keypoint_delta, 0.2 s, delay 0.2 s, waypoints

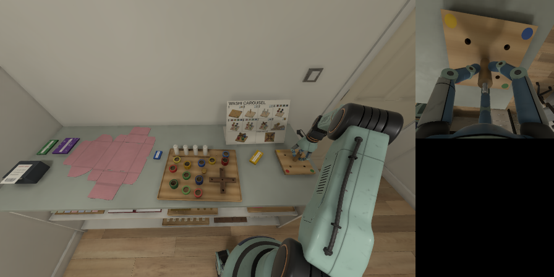R 548 691 489, 0 100 0, 93 0 -36, 22, tips 0 -18 147, 18 5 147, -16 11 147. Base. Head -8 48. Camera 766, 0 74 67, 100 0 0

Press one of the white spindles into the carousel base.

R490430500480500508520500492t500488499i508509500m491504500
